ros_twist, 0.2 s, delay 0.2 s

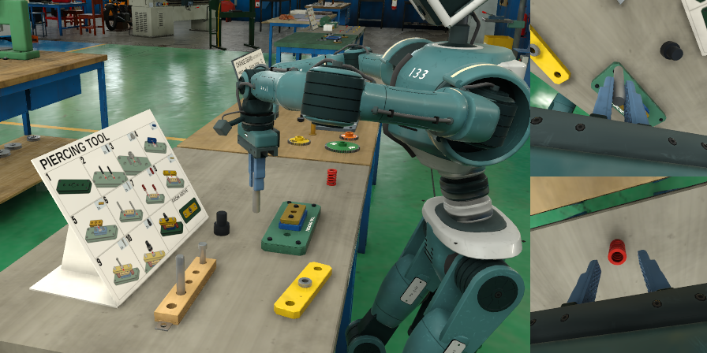R 422 -569 74, -1 0 -100, -97 26 1, 53. L 440 65 161, -1 0 -100, 36 -93 0, 15. Base. Camera 457 1170 574, -3 -94 -34, -100 2 3

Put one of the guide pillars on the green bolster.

right_twist: {linear: {x: 0.000, y: 0.000, z: 0.000}, angular: {x: 0.00, y: 0.00, z: 0.00}}
right_gripper: {position: 0.053}
left_twist: {linear: {x: -0.118, y: -0.195, z: -0.020}, angular: {x: -0.03, y: 0.01, z: -0.11}}
left_gripper: {position: 0.000}
cmd_vel: {linear: {x: 0.000, y: 0.000}, angular: {z: 0.00}}
